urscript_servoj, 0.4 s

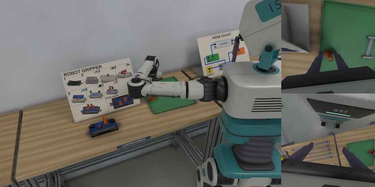R joints 133 18 -85 100 -45 99 -92, 290 -22 320, 0 0 -100, 0 100 0, 128. L joints 65 85 -68 103 -93 88 52, 385 478 28, 0 0 -100, 57 -82 0, 48. Torso joints 336. Base. Camera -736 478 868, 81 5 -59, 3 -100 -5
servoj([2.3293, 0.3068, -1.4789, 1.7511, -0.7922, 1.7223, -1.5994]) # right
rq_move(0) # right
servoj([1.1362, 1.4900, -1.1853, 1.7984, -1.6148, 1.5316, 0.9121]) # left
rq_move(159) # left
set_torso([0.336])
set_base([0.000, 0.000, 0.0000])

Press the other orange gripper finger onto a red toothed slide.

rq_move(202) # left
set_base([0.000, 0.000, 0.0004])
